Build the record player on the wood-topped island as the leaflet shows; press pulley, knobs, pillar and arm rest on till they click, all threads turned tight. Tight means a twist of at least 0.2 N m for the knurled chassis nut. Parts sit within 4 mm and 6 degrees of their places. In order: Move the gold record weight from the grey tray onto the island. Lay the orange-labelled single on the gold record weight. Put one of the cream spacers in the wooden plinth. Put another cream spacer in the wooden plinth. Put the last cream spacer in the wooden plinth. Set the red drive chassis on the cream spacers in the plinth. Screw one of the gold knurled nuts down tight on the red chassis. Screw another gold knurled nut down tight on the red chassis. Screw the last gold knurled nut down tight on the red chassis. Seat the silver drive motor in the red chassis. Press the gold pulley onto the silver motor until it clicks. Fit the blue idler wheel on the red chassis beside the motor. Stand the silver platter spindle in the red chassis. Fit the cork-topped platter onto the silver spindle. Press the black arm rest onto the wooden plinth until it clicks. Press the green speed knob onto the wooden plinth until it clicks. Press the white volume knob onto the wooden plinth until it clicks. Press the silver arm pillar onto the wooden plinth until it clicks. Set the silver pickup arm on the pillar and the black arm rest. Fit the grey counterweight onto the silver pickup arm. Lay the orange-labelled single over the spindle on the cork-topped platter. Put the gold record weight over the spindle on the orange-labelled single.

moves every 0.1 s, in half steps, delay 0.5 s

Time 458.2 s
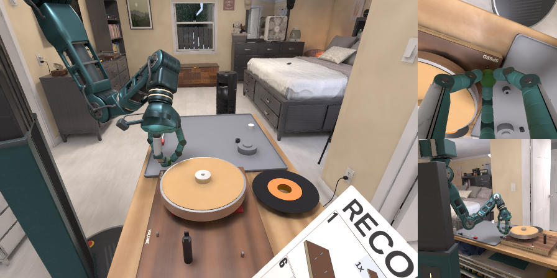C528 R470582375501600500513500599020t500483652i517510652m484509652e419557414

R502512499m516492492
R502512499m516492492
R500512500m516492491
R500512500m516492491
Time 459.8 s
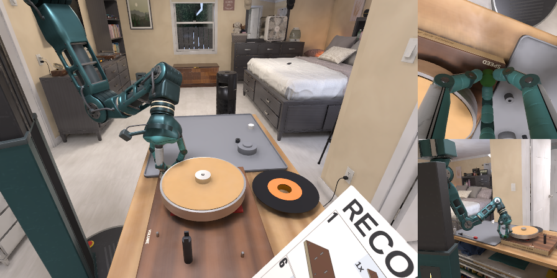C528 R470590375500600500513500599020t500483652i516509652m484509652e416558415

R500524500m516492492
R501526502m516492491
R503502501500500500500
R503500501501500502500
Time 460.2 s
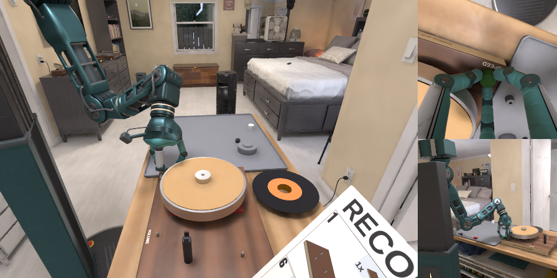C528 R470591375501600500513500599020t500483652i517510652m484509652e416558416

hold
hold
hold
hold
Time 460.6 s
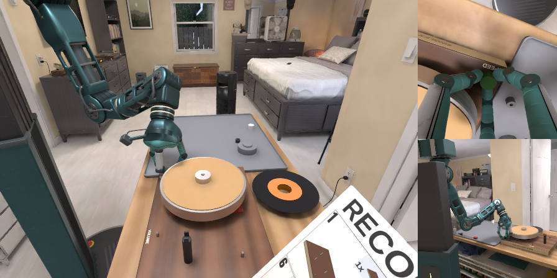C528 R470592375501600500513500599019t500483651i516509651m485509652e415559416

R503496501
R503492501
R503492501
hold
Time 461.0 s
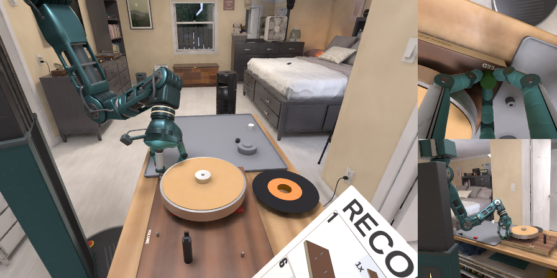C528 R470592375500600500513500599020t500483652i517510651m484509652e415559416

hold
R498500501500500500500t500512494
hold
hold
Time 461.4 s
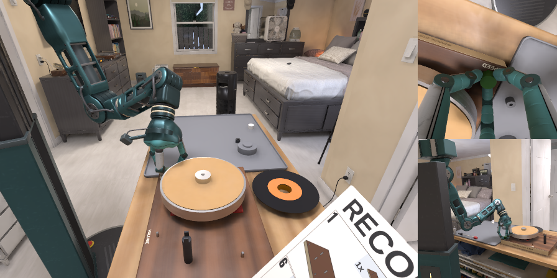C528 R470592375500600500513500599020t500483652i517510652m484509652e415559416

hold
hold
hold
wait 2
R501496502t500508496i489494494m512493494
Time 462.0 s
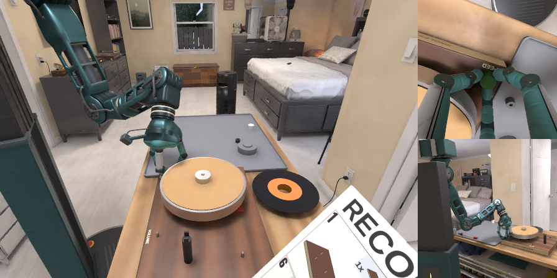C528 R470592375500600500513500599020t500483652i516509652m484509652e415559416

R503492501502502499500t500502499i497498499m503498499
Rt500499500i501500500m499500500
R503488501499498498500t500499500m499501500
R500466500498498497500t500499499i501500499m499501499
R498440501497498495500t500498499i501500499m498501499
R502422503494498492500t500495500i503502500m495503500
R508418512493494490500t500495501
R521436532496486493500t500496501i503502501
R537458552499474498500
